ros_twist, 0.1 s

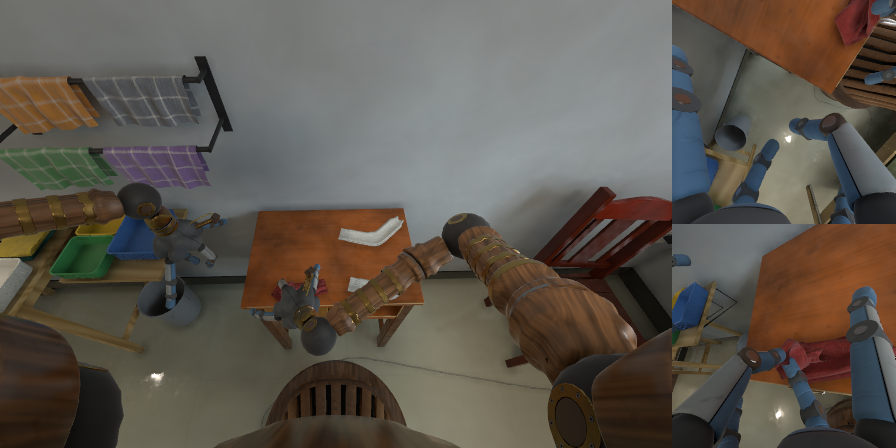R 422 160 49, 64 44 -63, -47 -42 -77, 0, tips 0 -10 179, 125 0 174, 0 9 180, -116 0 177. L 479 411 133, -2 -8 -100, -27 -96 8, 28, tips 0 24 179, 146 0 157, 0 -24 179, -144 0 160. Base. Head 0 55. Camera 100 -5 861, 58 0 -81, 0 -100 0

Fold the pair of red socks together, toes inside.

right_twist: {linear: {x: 0.005, y: -0.034, z: -0.003}, angular: {x: -0.02, y: -0.01, z: 0.07}}
right_gripper: {position: 0.000}
right_thumb: {thumb_x: 0.000, thumb_y: 0.000, thumb_z: 0.000}
right_index: {index_x: 0.000, index_y: 0.000, index_z: 0.000}
right_middle: {middle_x: 0.000, middle_y: 0.000, middle_z: 0.000}
right_ring: {ring_x: 0.000, ring_y: 0.000, ring_z: 0.000}
left_twist: {linear: {x: 0.000, y: 0.000, z: 0.000}, angular: {x: 0.00, y: 0.00, z: 0.00}}
left_gripper: {position: 0.028}
left_thumb: {thumb_x: 0.000, thumb_y: 0.000, thumb_z: 0.000}
left_index: {index_x: 0.000, index_y: 0.000, index_z: 0.000}
left_middle: {middle_x: 0.000, middle_y: 0.000, middle_z: 0.000}
left_ring: {ring_x: 0.000, ring_y: 0.000, ring_z: 0.000}
cmd_vel: {linear: {x: 0.000, y: 0.000}, angular: {z: 0.00}}
head: {pan: 0.00, tilt: 0.00}
